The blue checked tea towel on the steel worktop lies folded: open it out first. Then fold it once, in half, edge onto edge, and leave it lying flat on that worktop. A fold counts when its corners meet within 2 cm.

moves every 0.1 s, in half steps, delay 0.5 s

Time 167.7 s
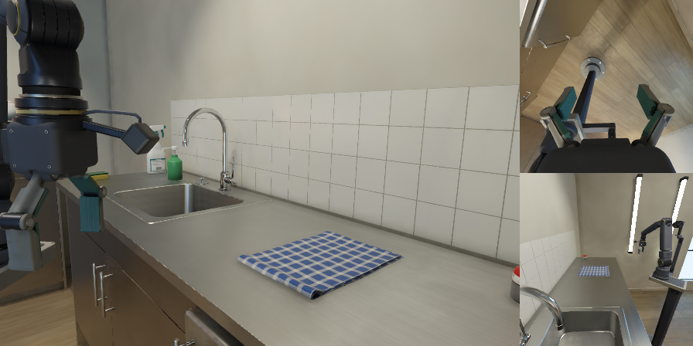C509 R449538339500600500491500400096e397453384

hold
R520500526500488500500
R550500567500470500500
R568502591500460500500
R573502595500456500500
R571504594500456500500
R572506597501456499500
R573506595501456499500
R571506594500458500500
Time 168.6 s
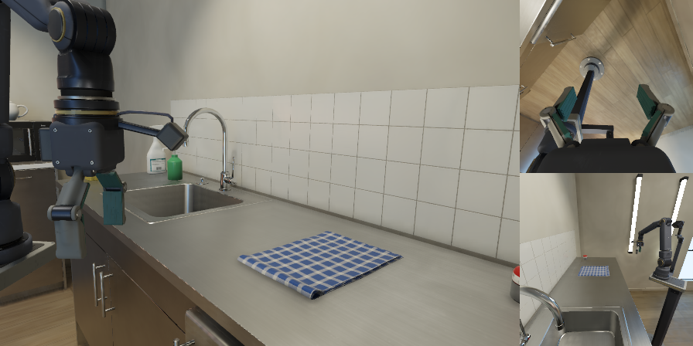C509 R456538349500600500506500400096e397453385

R573508595501458499500
R573510595501458499500
R573514595501456499500
R571516594501456499500
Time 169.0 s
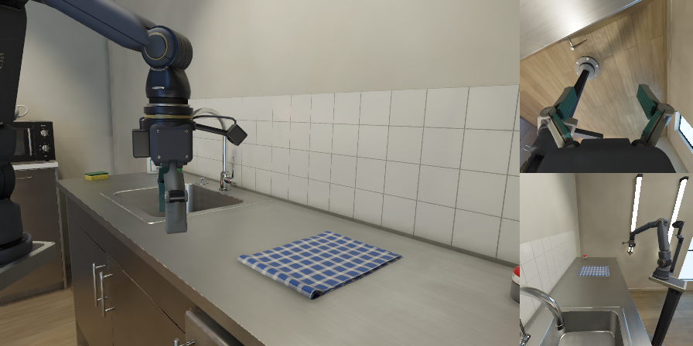C509 R472539370500600500539500408096e404455387

R571518594501458499500
R571522594501458499500
R570526593500458500500
R570530590500458500500
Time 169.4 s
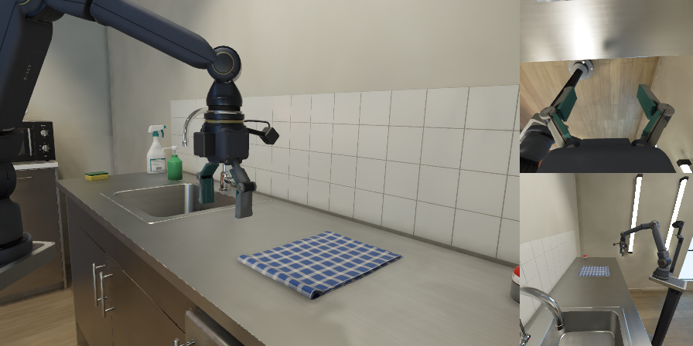C509 R489541391500600499567500426096e416459389

R570540590501460499500
R568550586501462499500
R559566575500466497500
R547586558500472497500
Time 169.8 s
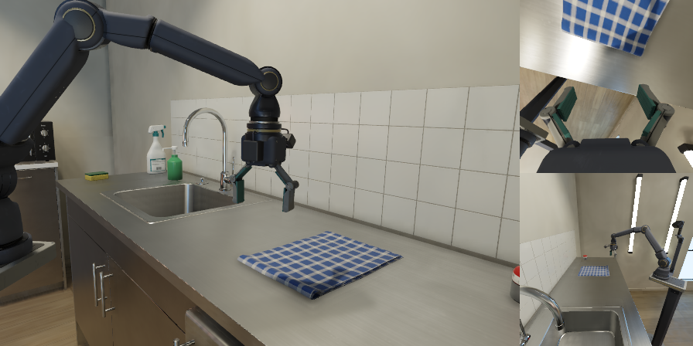C509 R504546412499600500588501452096e432469394

R532598537501482499500
R515602513
R506592500
R500572497
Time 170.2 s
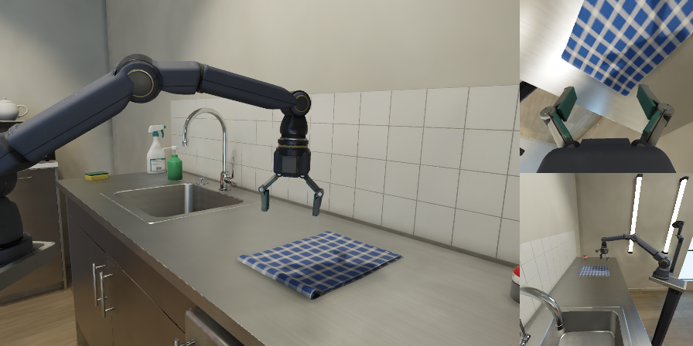C509 R519555432499600500598501480096e449488405

R500544497
R501518499
hold
hold
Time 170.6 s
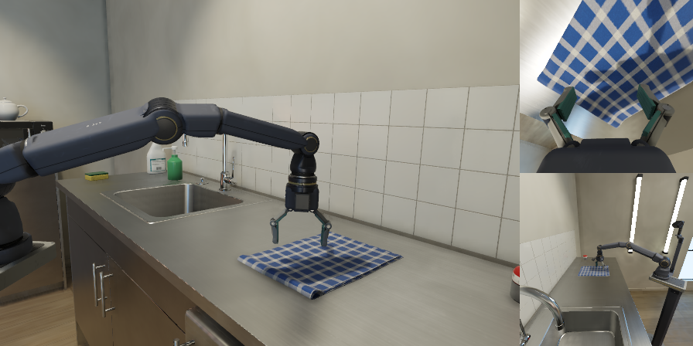C509 R524574439499600500600501491096e456506412

R500498500
R500500500
R500504500
R500508500
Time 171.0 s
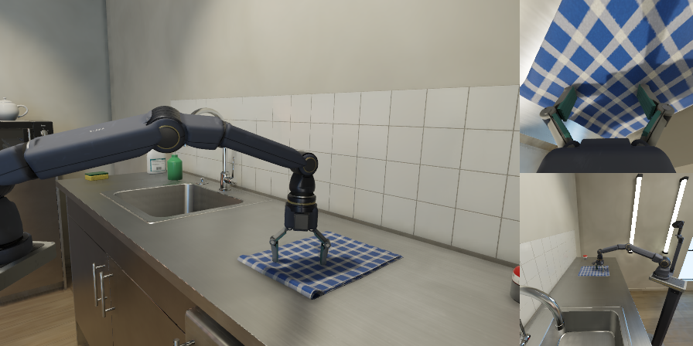C509 R524585439499600500600500491096e457510412

R500508500
R500508500
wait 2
R496508499500502500500
R487506496500516500500
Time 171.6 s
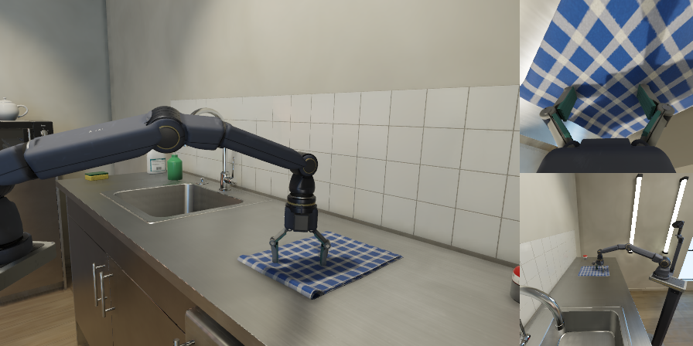C509 R524586439500600500600500491096e458510412

R477506496500528500500
R473506494500534500500
R473506492499536501500
R471504493500536503500
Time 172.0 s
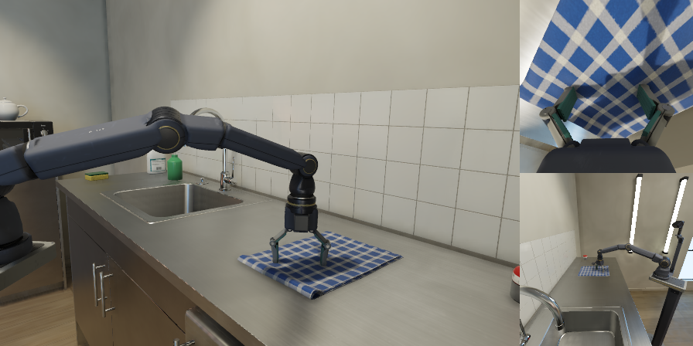C509 R525586439500600500600500491096e458510412

R473506494501534501500
R473506494500534500500
R471506493499536501500
R471506493500536503500
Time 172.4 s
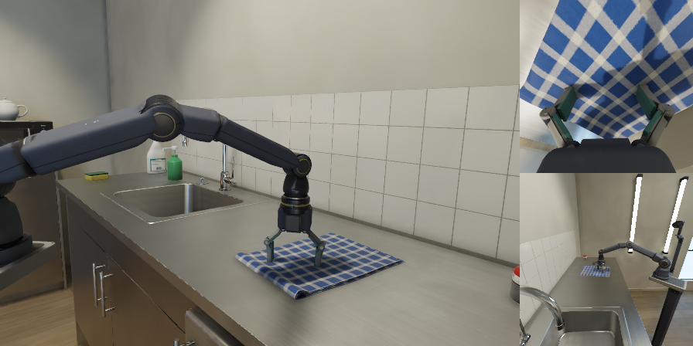C509 R521586438501600500596499474096e456503410

R471506493500534503500
R471506493500534503500
R470506494500536503500
R470506494499536501500
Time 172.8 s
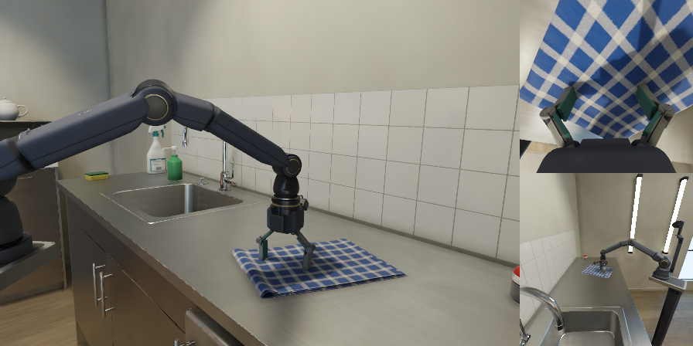C509 R515586437501600500586499450096e453497410

R471506496499534501500
R473506494501534501500
R471506493501534501500
R471506493500536503500
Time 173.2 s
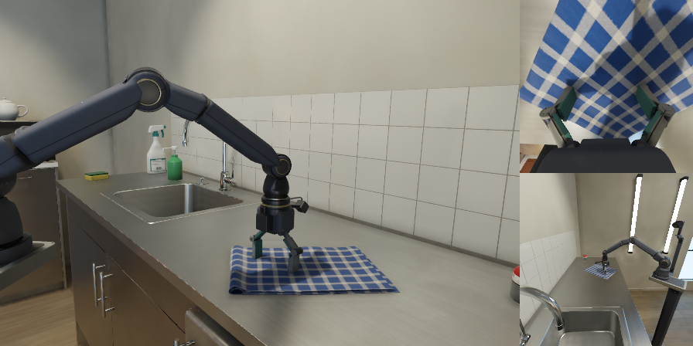C509 R510586436501600500570500429096e450491410

R470506494500536503500
R470506494501534501500
R473506494500534500500
R473506494499536501500
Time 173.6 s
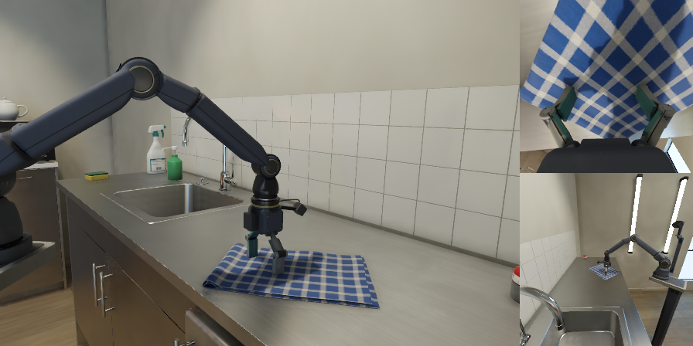C509 R504586435501600500550500413096e447486411

R470506494500534503500
R471506493500534503500
R473506494499532501500
R484506497500520500500
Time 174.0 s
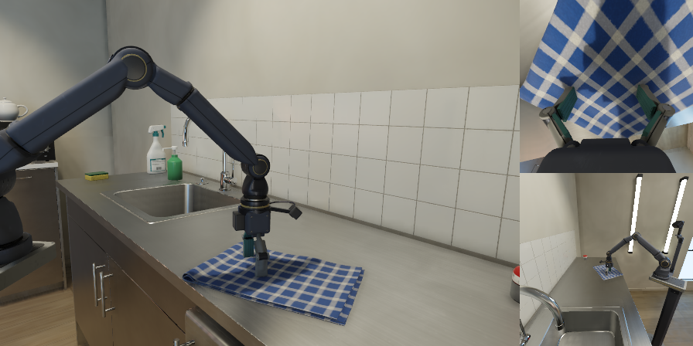C509 R498586433501600500525500403096e443482412

hold
R496506499
hold
R500496497499500501490
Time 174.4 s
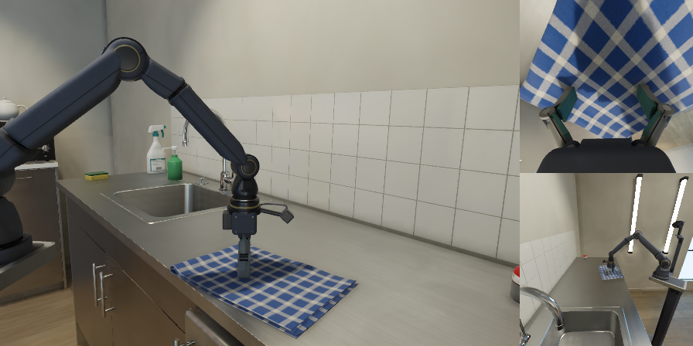C509 R493586432500600500500500400096e440479414

R514456491500500500490
R539424481500500497490
R572436465500500494500
R598464451498500493500
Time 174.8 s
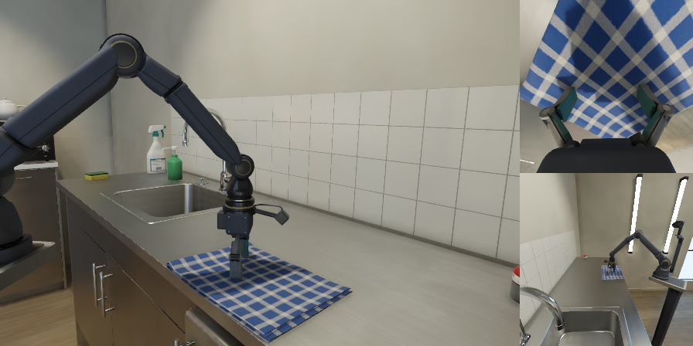C509 R491586432501600500491500400096e439478414

R610484443500500492460
R613492443499500489460
R613496443499502489462
R608498446498502490500
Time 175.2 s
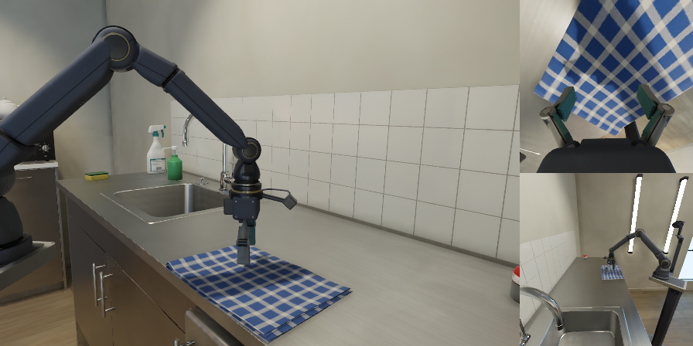C509 R497575429502600500491500400096e437475412

R590500454498500490500
R568502467
R537502482
R512502495500500497500
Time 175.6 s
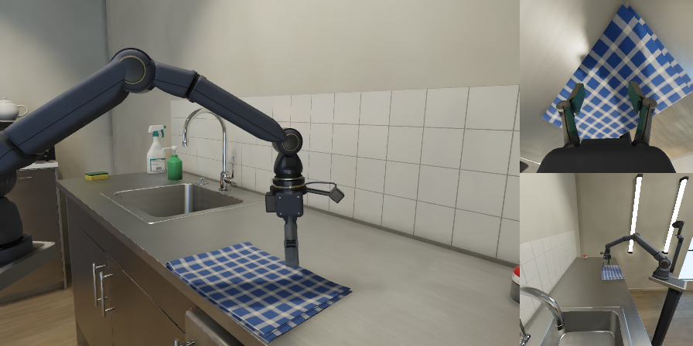C509 R521571417508600500491500400067e446485407

hold
R500500500
hold
R499506501
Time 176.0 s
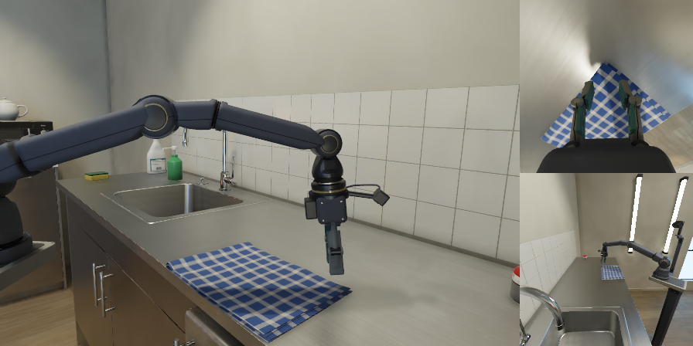C509 R539571408513599499491500400042e457504403

R498530509499500504500
R495550514499500507500
R495548514500500506500
R498534509502500504500
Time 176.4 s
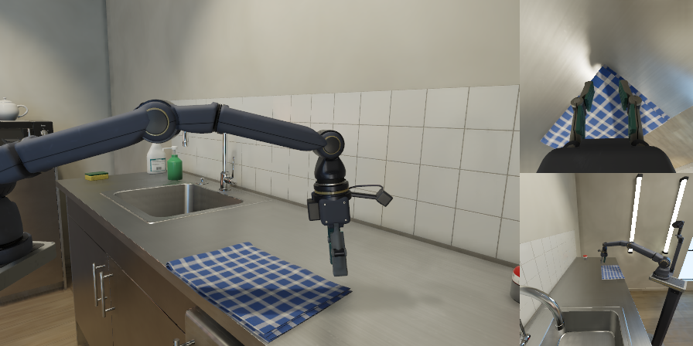C509 R539571408514599499491500400042e457506403

R499520504500500503500
R499510501
hold
hold
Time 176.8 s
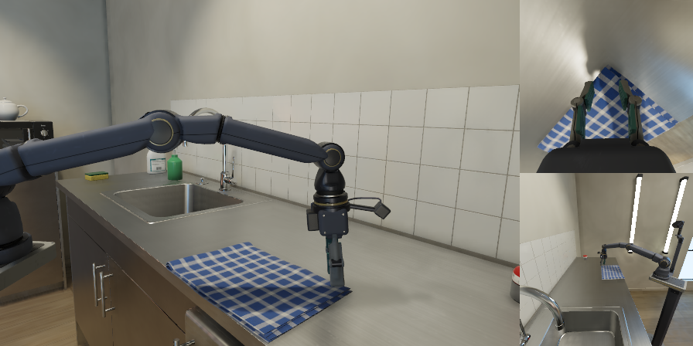C509 R538579410510599499491499400042e459510404

hold
hold
hold
R500506500501500501495
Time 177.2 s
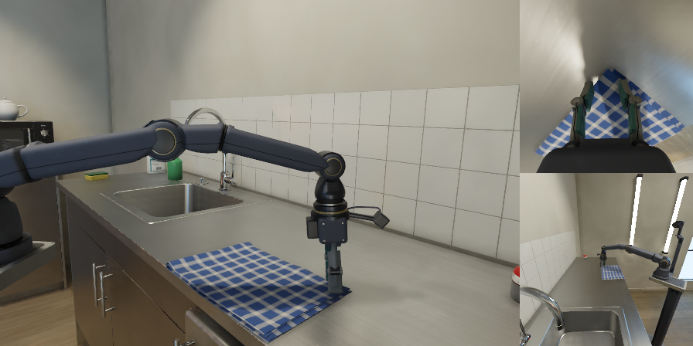C509 R538582410509600498491499400042e460514405

hold
hold
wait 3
R500506503501500499495
hold
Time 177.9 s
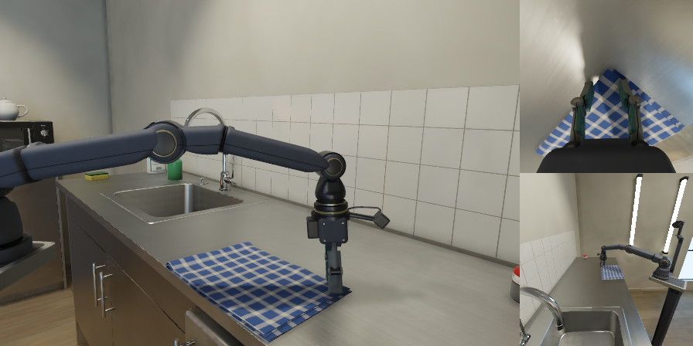C509 R538582410509600498491499400042e460515405

R499508501501500501500
hold
hold
R500508500503500500495
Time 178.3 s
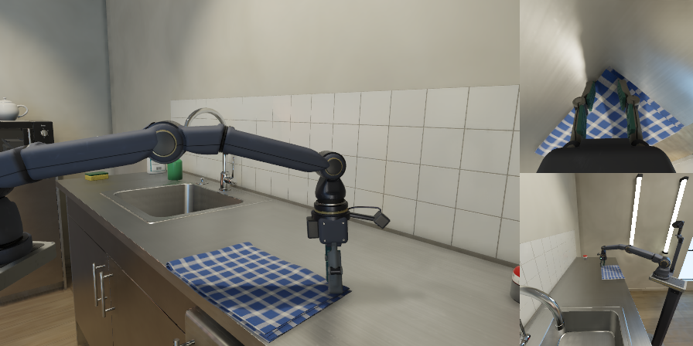C509 R538582410509600498491499400037e460515405

hold
hold
hold
R500508503500500500495
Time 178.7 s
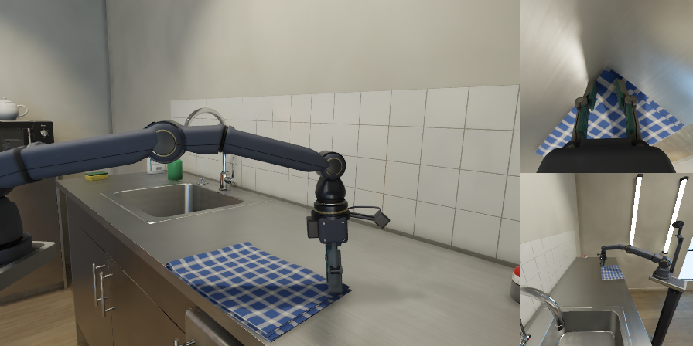C509 R538581410509600498491499400033e460515405

hold
hold
R499508501501500501497
hold
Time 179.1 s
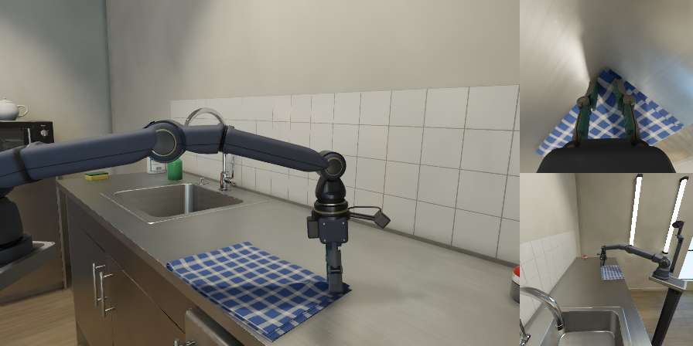C509 R538581410509600499491499400029e460514404

hold
R499508501503500500497
hold
hold
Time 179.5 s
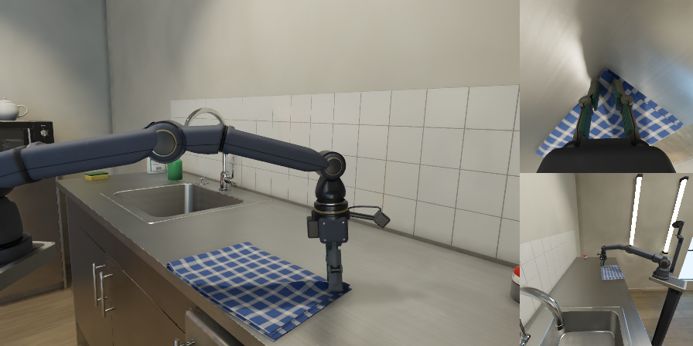C509 R539581410509600498490499400023e460514405

R501508501500500500495
hold
hold
hold
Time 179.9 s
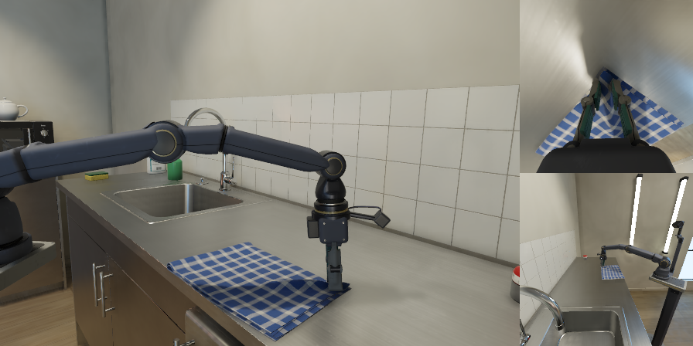C509 R538581410509600498490499400019e460515405

R499508501501500501493
R499508501501500501493
R499508501501500501495
hold
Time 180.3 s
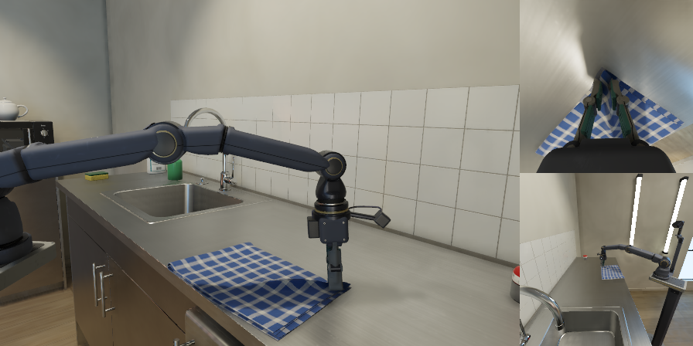C509 R539581410509600498490499400014e460515405

hold
hold
hold
hold
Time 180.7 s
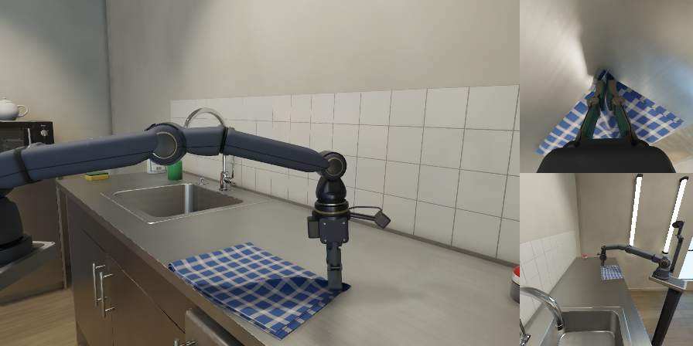C509 R539582410509600498490499400004e460515405

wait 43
R499496501501500499500
R497480500
R497466500500500497500
R499460501
R500470500
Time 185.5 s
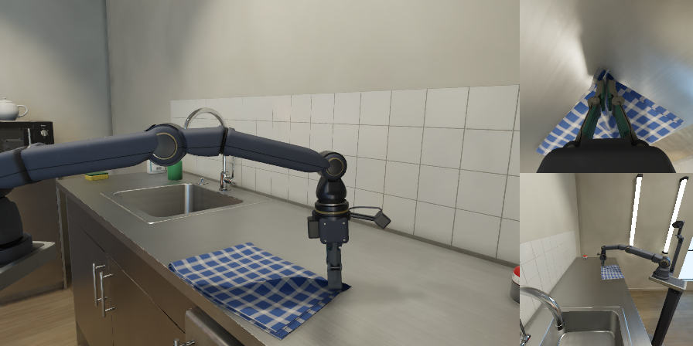C509 R539582410509600498490499400003e460516405

hold
R500498500
hold
hold
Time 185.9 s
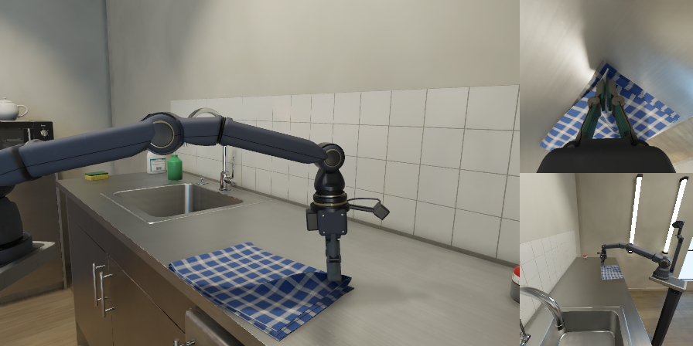C509 R538576411510599499490500400003e459511404

R493470505500504494500
R479426514498514487500
R469400523496520483500
R462398530496520483500
R459404536496520486500
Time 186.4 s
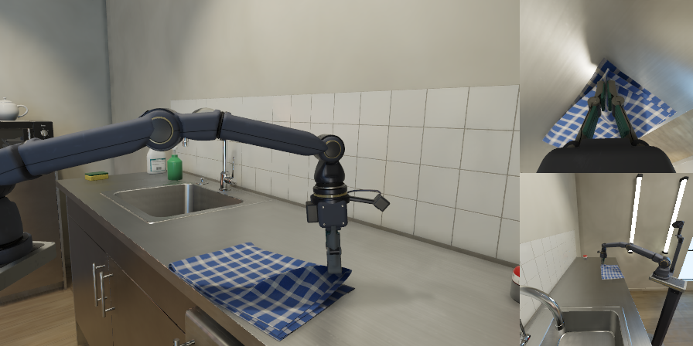C509 R538574411510599499490500400003e458509405

R456408543498518487500
R450414552497514489500
R448420555494514489500
R442430561494514489500
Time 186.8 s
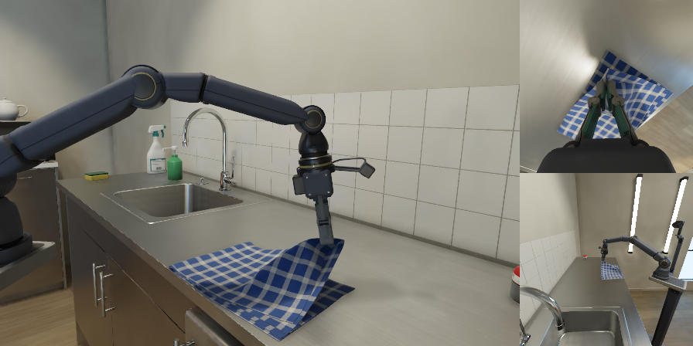C509 R534560413518598496482499402003e451492407

R437440567495514488500
R434450573495514488500
R432458576495514490500
R429466579494516492500
